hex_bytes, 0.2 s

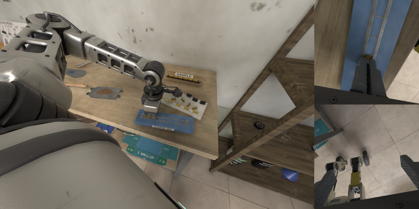R 426 194 6, 0 100 0, 78 0 -63, 110. L -11 392 291, 0 100 0, -20 0 -98, 3. Base. Head 39 48. Camera 429, 0 74 67, 100 0 0

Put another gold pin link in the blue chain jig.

800800800800800800000800800800800800800D9D800800800800800
